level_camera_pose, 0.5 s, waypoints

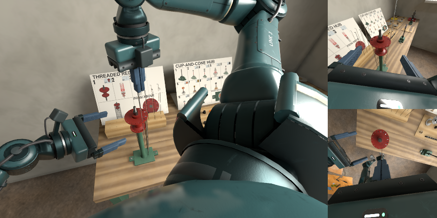R -67 215 320, -2 100 4, 73 -1 68, 1. L -163 345 285, 67 34 66, 63 21 -75, 110. Base. Head -55 43. Camera 659, 0 68 73, 100 0 0
R483554330498600504573499568001 L459586321567534566563521425110 B500500500 E500500

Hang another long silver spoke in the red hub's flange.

R483582331497600504573499568000
